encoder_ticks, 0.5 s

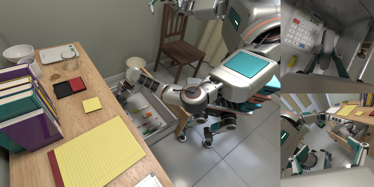R joints 80 26 -39 92 -96 107 -62, 530 -31 1084, -31 83 -47, 95 23 -22, 144. L joints 68 40 -75 77 -155 76 83, 721 358 621, 37 11 -92, 82 -50 28, 35. Torso joints 194. Camera 499 895 1347, 10 -67 -73, -97 -22 7
2956,2346,1602,3098,952,3267,1338,144,2819,2504,1195,2928,289,2912,2992,35,194

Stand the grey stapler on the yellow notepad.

2955,2346,1602,3098,952,3267,1337,144,2887,2604,1185,3162,268,3077,3019,25,195
